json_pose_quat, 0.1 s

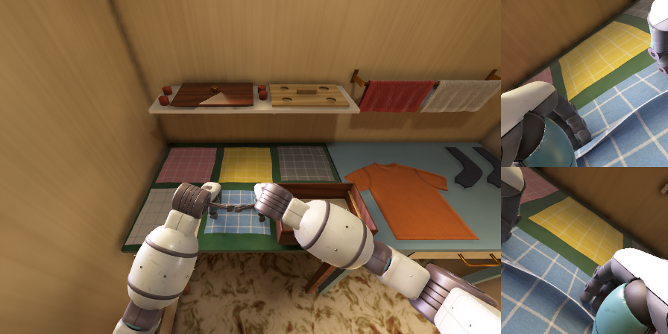R 600 -43 23, 0 0 -100, 100 0 0, 63, tips 21 16 153, 30 99 155, 6 99 155. L 605 137 23, 1 0 -100, -100 0 -1, 44, tips 22 -24 153, 30 -88 155, 6 -89 154. Base. Head 0 46. Camera 187 0 683, 70 0 -72, 0 -100 0
{"right": {"position": [0.600, -0.043, 0.023], "rotation": [0.002, 0.707, 0.707, 0.000], "gripper": 0.063, "thumb": [0.021, 0.016, 0.153], "index": [0.030, 0.099, 0.155], "middle": [0.006, 0.099, 0.155]}, "left": {"position": [0.605, 0.137, 0.023], "rotation": [0.004, -0.706, 0.708, -0.001], "gripper": 0.044, "thumb": [0.022, -0.024, 0.153], "index": [0.030, -0.088, 0.155], "middle": [0.006, -0.089, 0.154]}, "base": [0.000, 0.000, 0.000], "head": [-0.002, 0.798]}

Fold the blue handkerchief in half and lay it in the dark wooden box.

{"right": {"gripper": 0.062, "thumb": [0.021, 0.017, 0.154], "index": [0.030, 0.100, 0.155], "middle": [0.006, 0.100, 0.155]}, "left": {"position": [0.604, 0.137, 0.023], "gripper": 0.036, "thumb": [0.021, -0.028, 0.153], "index": [0.030, -0.083, 0.155], "middle": [0.006, -0.084, 0.154]}}
